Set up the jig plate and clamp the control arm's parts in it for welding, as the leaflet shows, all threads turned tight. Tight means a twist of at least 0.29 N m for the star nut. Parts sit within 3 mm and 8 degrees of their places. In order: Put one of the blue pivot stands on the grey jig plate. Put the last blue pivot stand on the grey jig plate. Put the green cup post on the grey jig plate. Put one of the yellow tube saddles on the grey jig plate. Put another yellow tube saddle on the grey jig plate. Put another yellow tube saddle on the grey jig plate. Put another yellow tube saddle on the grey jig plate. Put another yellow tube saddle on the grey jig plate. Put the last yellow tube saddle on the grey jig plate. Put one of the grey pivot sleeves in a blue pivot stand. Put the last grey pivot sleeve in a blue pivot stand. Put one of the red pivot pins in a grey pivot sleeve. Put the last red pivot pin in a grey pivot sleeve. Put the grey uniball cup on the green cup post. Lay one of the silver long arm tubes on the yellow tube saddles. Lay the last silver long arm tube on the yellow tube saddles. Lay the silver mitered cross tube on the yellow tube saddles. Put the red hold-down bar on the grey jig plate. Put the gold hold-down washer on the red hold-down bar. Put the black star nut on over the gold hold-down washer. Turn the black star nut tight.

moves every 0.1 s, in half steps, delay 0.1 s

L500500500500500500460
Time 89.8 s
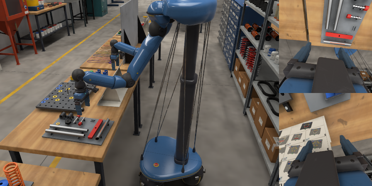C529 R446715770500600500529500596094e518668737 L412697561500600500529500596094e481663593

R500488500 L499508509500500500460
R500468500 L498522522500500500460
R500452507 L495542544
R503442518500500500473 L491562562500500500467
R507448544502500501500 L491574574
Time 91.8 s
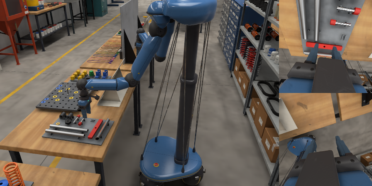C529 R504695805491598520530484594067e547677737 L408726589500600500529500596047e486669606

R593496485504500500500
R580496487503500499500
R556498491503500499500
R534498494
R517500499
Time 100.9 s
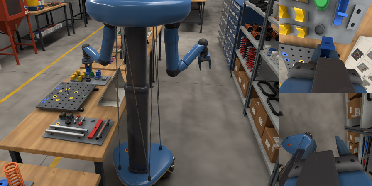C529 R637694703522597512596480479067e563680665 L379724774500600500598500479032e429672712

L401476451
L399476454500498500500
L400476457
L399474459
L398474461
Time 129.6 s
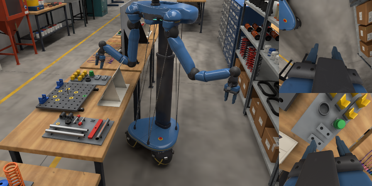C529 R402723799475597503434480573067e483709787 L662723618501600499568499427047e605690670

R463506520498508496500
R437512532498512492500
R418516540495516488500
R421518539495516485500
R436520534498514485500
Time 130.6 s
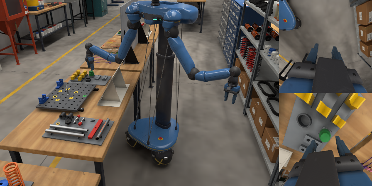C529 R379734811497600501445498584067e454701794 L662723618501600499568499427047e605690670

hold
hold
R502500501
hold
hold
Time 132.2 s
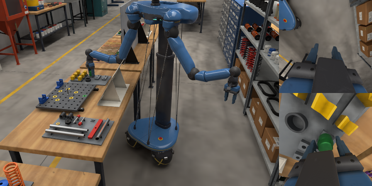C529 R380748811500600500445500583067e457702794 L662723618501600499568499427047e605690670

hold
hold
hold
hold
hold
hold
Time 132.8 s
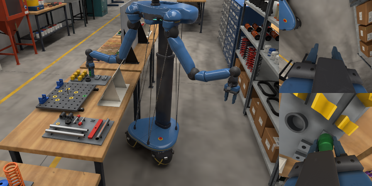C529 R380749811500600500445500583049e457702794 L662723618501600499568499427047e605690670

hold
R500480500
R498464496
R491456481
R484458460
R473468435
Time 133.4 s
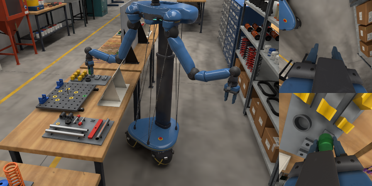C529 R378741808500600500445500584049e455702793 L662723618501600499568499427047e605690670

R465482414
R461492405
R463496401
R470496401
R476496400
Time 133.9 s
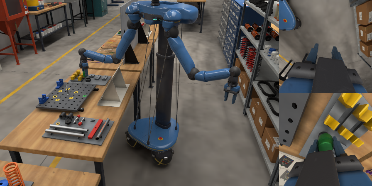C529 R369738783500600501445500583049e447698786 L662723618501600499568499427047e605690670

R481496398
R487496397
R493496398
R498496397
R507496397
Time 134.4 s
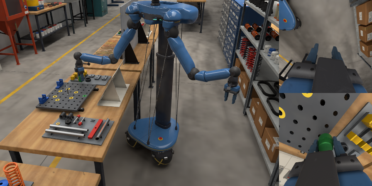C529 R365738755500600501445500584049e441694775 L662723618501600499568499427047e605690670

R512496398
R518498399
R524498400
R530498402
R534496404
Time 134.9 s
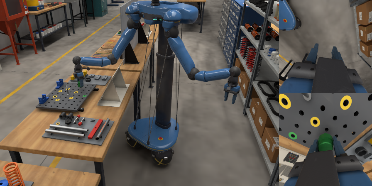C529 R370738727500600501445499584049e440691763 L662723618501600499568499427047e605690670

R538496404
R541500408
R539506418
R533510433
R520514458
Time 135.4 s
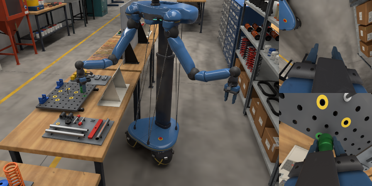C529 R380739702500600501445499584049e443688751 L662723618501600499568499427047e605690670

R507514483
R501508498
hold
hold
hold
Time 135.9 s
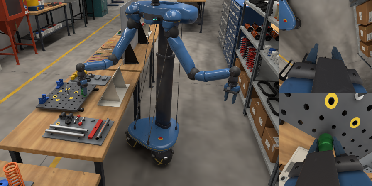C529 R382742698500600500445500584049e444687749 L662723618501600499568499427047e605690670

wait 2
R501498503
R501500503
R501504503
R500506500
R500508500
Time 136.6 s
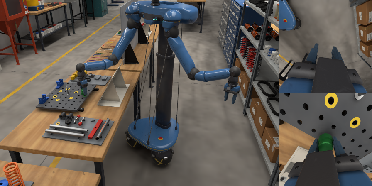C529 R382742699500600500445500583049e444687749 L662723618501600499568499427047e605690670

R500506500
R500508500
R500508500
R500506500
R500506500
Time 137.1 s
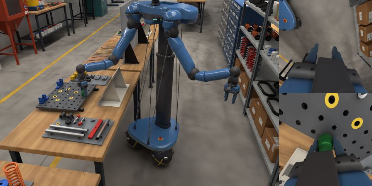C529 R382745699500600500445500583049e444687749 L662723618501600499568499427047e605690670

R500506500
R500506500500500500518
hold
hold
hold
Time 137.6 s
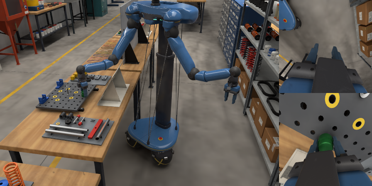C529 R382746699500600500445500583049e444687749 L662723618501600499568499427047e605690670

hold
hold
hold
hold
R501480503
R501460503
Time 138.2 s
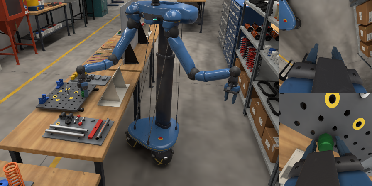C529 R382746699500600500445500583067e444687749 L662723618501600499568499427047e605690670

R497446505
R495442516500496500478
R487454546500488500500
R476472576500482500500
R470488594500476500500
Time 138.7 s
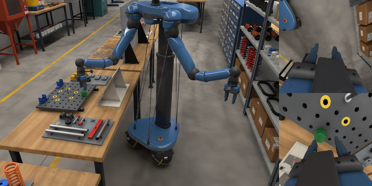C529 R380733706500600500440500580053e444688751 L662724618501600499568499427047e605690670

R469498600500474500500
R469502603501474498500
R470500601501474498500
R469500600502474501500
R469502600502474501500
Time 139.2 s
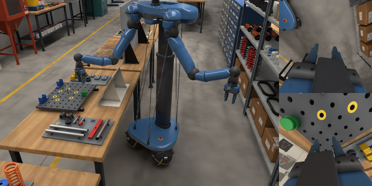C529 R371732733500600499422501563045e442692764 L662723618501600499568499427047e605690670

R469502600500474500500
R470502601500474500500
R469502603502474501500
R468502602502474501500
R469502600502474501500
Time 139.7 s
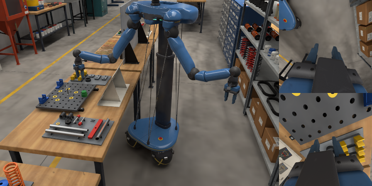C529 R363733761500600499409500541045e439693775 L662723618501600499568499427047e605690670

R471504597502474501500
R472510586500478500500
R478516573500482500500
R486518543502488501500
R494516518
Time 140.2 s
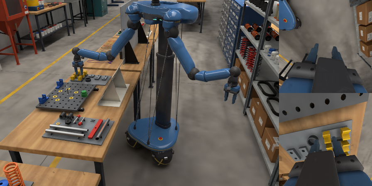C529 R355736784500600499402500521045e434690785 L662723618501600499568499427047e605690670

R500510504
R500504500500500500500
hold
hold
hold
R501514498
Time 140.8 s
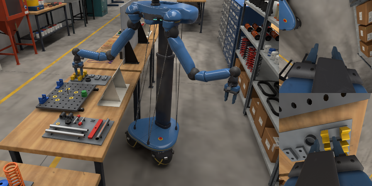C529 R355738785500600500402500520045e434690786 L662723618501600499568499427047e605690670

R500528496
R500540496
R501542498
R500534500
R500520500
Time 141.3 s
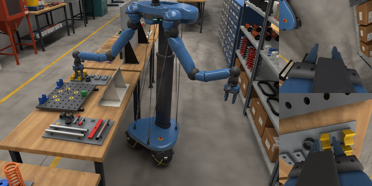C529 R355746785500600500402500520045e435690786 L662723618501600499568499427047e605690670

R500508500
hold
hold
R500498500500500500472
hold
hold
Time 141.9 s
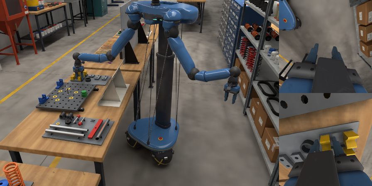C529 R355748785500600500402500520045e435690786 L662723618501600499568499427047e605690670

hold
hold
hold
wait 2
R500484500
R499466497
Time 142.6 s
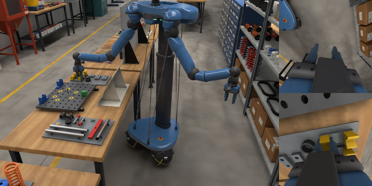C529 R355748785500600500402500520028e435690786 L662723618501600499568499427047e605690670

R501456479500504500500
R504458458500508500500
R506470431500514500500
R506484411500518500500
R506494399500518500500
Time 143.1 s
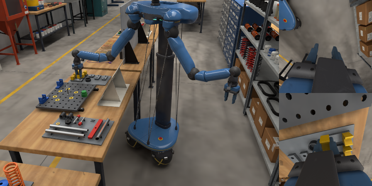C529 R356739776500600500404500526028e435690782 L662723618501600499568499427047e605690670

R506496399500520500500
R508498400500520500500
R508498400498518499500
R506496399498518499500
R506496399500520500500
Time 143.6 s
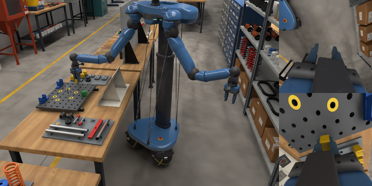C529 R358738748500600500410500544028e434688770 L662723618501600499568499427047e605690670

R508496400500520500500
R509498403499518502500
R506504415499516502500
R504510430498514499500
R503512460498508499500
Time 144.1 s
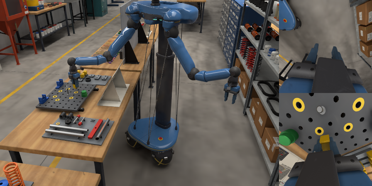C529 R359738721500600501419499559028e431681757 L662723618501600499568499427047e605690670

R502514485
hold
hold
hold
R500500500
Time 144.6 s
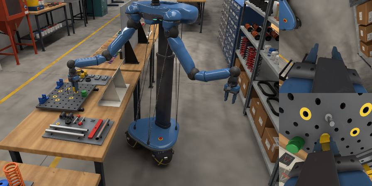C529 R360741716500600500421500562028e430678754 L662723618501600499568499427047e605690670

hold
hold
hold
R500500500
R500504500
R500506500
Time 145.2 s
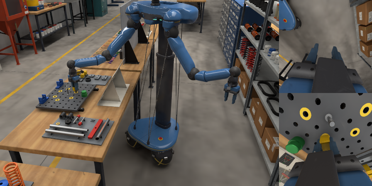C529 R360741716500600500421500562028e430678754 L662723618501600499568499427047e605690670

R500508500
R500508500
R500508500499502502500
R500508500
R500508500
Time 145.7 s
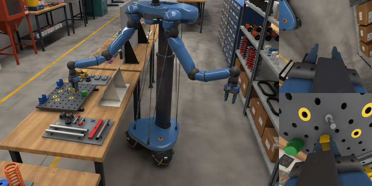C529 R360744716500600500422500562028e430678754 L662723618501600499568499427047e605690670

R500508500
R500508500
R500506500500498500517
hold
R500500500500500500500
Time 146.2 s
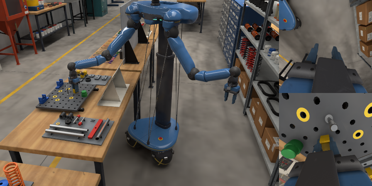C529 R360746716500600500422500562028e430678754 L662723618501600499568499427047e605690670

hold
hold
hold
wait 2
R502480501
R500462504
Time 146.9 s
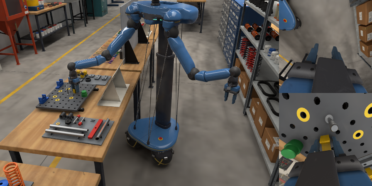C529 R360746716500600500422500562045e430678754 L662723618501600499568499427047e605690670

R499454518500498500500
R501454538500494500500
R499466569500490500500
R497484596501486498500
R499494608501484498500
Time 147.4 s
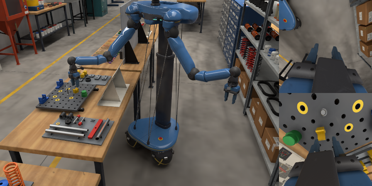C529 R360735724499600499419500558045e432682759 L662724618501600499568499427047e605690670

R499496608500482500500
R499498608500482500500
R498498606501484498500
R500498607503484499500
R500498607502484501500
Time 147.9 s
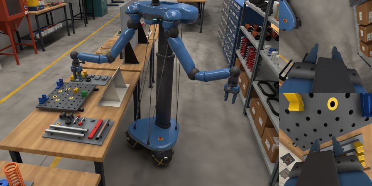C529 R359734754500600499410500545045e435690773 L662723618501600499568499427047e605690670

R500500607500484500500
R497500607501484498500
R497500607503484499500
R498500606502484501500
R500506595500484500500
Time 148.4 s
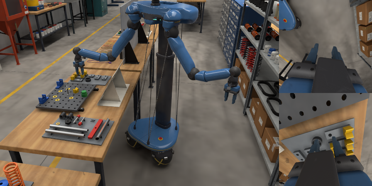C529 R358734783500600500405500530045e437692785 L662723618501600499568499427047e605690670

R500510579500486500500
R499514548
R498516520
R500512504
hold
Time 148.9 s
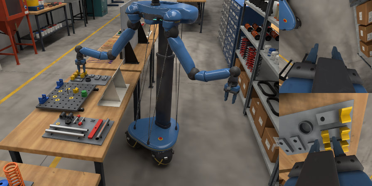C529 R358737801500600499402500521045e437691792 L662723618501600499568499427047e605690670

hold
hold
hold
R500514500
R500528500
